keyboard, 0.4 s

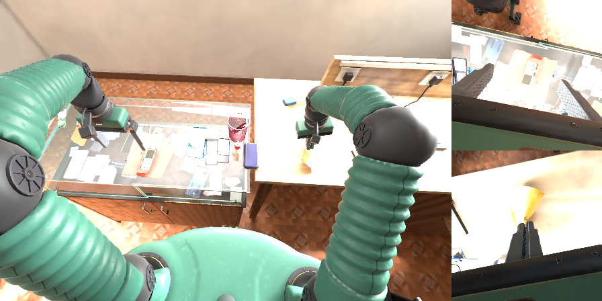R 323 687 421, 23 97 1, -97 23 -2, 2. L -309 542 338, 0 100 0, -100 0 8, 110. Base. Head 5 60. Camera 1752, 0 86 50, 100 0 0

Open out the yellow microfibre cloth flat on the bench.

R> a44 f47 l7 x2 L> a1
